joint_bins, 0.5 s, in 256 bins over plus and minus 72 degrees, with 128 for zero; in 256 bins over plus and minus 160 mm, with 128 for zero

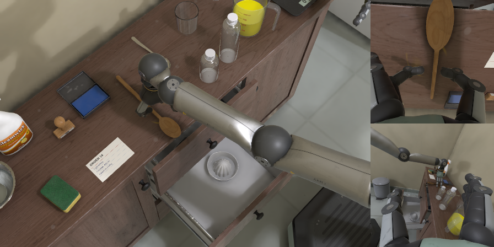R joints 32 47 -6 108 -64 31 126, 539 -138 1100, 17 98 -7, 91 -13 39, 126, tips 0 -75 145, 23 74 147, 0 74 147, -23 74 147. L joints 64 11 9 34 -18 -95 -88, 764 365 839, 8 -1 -100, 3 100 -1, 30, tips 0 25 129, 23 -103 129, 0 -23 130, -23 -103 129. Torso joints 653. Camera 219 738 2017, 33 -30 -89, -69 -72 -2

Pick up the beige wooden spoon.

128 128 128 128 128 128 128 255 128 128 128 128 128 128 128 128 128 128 128 128 130 129 127 120 130 132 127 59 128 128 128 128 128 128 128 128 128 128 128 128 128
